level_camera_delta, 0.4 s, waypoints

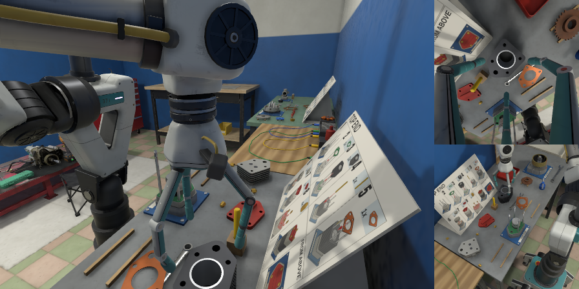R -33 274 281, -1 100 0, -99 -1 14, 111, tips 0 -62 199, 54 31 199, -54 31 199. Camera 392, -1 36 93, 100 2 0

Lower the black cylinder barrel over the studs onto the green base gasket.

R505513485499500499499t500500500i500500500m500500500
